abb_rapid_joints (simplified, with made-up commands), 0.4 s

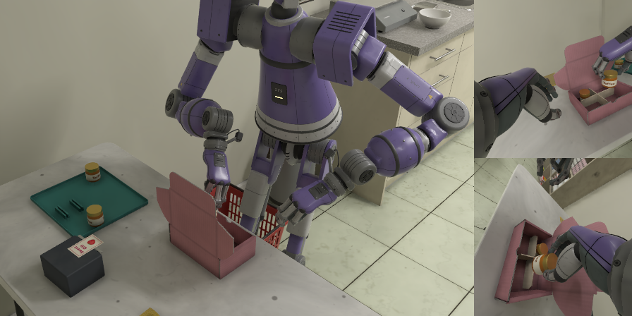R joints 29 26 -50 127 5 -77 0, 372 -23 145, 28 -22 -93, 61 79 0, 37, tips 15 20 124, 24 71 125, 6 73 125, -10 43 56. L joints -11 61 -3 126 58 -24 15, 361 206 176, 15 -43 -89, -92 27 -29, 25, tips 15 -27 124, 23 -67 125, 6 -67 125, -10 -40 66. Torso joints 496. Base. Camera 1358 671 1054, -72 -44 -54, -54 84 2
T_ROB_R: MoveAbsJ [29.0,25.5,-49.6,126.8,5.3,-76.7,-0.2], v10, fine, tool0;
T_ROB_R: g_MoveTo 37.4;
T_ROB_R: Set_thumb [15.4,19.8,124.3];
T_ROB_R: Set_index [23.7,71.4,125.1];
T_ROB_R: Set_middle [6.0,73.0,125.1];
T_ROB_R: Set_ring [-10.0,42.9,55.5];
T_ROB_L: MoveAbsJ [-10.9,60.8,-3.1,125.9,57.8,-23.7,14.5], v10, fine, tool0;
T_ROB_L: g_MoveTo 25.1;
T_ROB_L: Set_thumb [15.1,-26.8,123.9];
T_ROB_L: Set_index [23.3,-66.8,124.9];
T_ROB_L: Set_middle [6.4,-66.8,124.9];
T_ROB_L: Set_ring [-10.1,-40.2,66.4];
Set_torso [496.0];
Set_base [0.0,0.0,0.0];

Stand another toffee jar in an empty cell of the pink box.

T_ROB_R: MoveAbsJ [33.0,14.9,-55.6,117.0,0.4,-76.9,0.7], v200, fine, tool0;
T_ROB_R: g_MoveTo 22.5;
T_ROB_R: Set_thumb [16.4,35.7,121.2];
T_ROB_R: Set_index [22.6,63.8,123.5];
T_ROB_R: Set_middle [5.9,65.3,123.1];
T_ROB_R: Set_ring [-9.9,42.1,56.2];
T_ROB_L: g_MoveTo 24.9;
T_ROB_L: Set_thumb [15.2,-26.5,124.0];
T_ROB_L: Set_index [23.3,-67.0,124.9];
T_ROB_L: Set_middle [6.4,-67.0,124.9];
T_ROB_L: Set_ring [-10.1,-39.5,65.8];
Set_base [-0.1,0.2,0.0];
